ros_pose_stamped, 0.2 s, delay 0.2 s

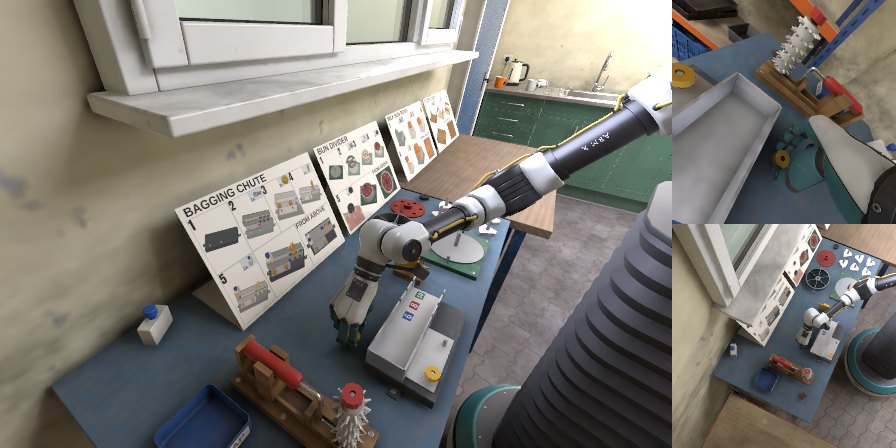R 465 -480 19, 0 0 -100, 97 23 0, 21, tips 16 29 124, 24 64 125, 6 65 125, -10 40 64, -21 40 58. Base. Camera 798 -217 586, -59 -59 -55, -73 69 4
pose: {position: {x: 0.4654, y: -0.4795, z: 0.0191}, orientation: {x: 0.621, y: 0.784, z: -0.002, w: 0.002}}
gripper: {position: 0.0211}
thumb: {thumb_x: 0.0156, thumb_y: 0.0286, thumb_z: 0.1239}
index: {index_x: 0.0236, index_y: 0.0644, index_z: 0.1249}
middle: {middle_x: 0.0061, middle_y: 0.0650, middle_z: 0.1254}
ring: {ring_x: -0.0099, ring_y: 0.0405, ring_z: 0.0639}
little: {little_x: -0.0209, little_y: 0.0396, little_z: 0.0580}
base: {forward: 0.0000, left: 0.0000, turn_left: 0.000}

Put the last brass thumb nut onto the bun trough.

pose: {position: {x: 0.4629, y: -0.4752, z: 0.0693}, orientation: {x: 0.603, y: 0.798, z: 0.000, w: 0.000}}
gripper: {position: 0.0061}
thumb: {thumb_x: 0.0163, thumb_y: 0.0397, thumb_z: 0.1210}
index: {index_x: 0.0226, index_y: 0.0593, index_z: 0.1241}
middle: {middle_x: 0.0060, middle_y: 0.0578, middle_z: 0.1235}
ring: {ring_x: -0.0098, ring_y: 0.0403, ring_z: 0.0591}
little: {little_x: -0.0204, little_y: 0.0394, little_z: 0.0549}
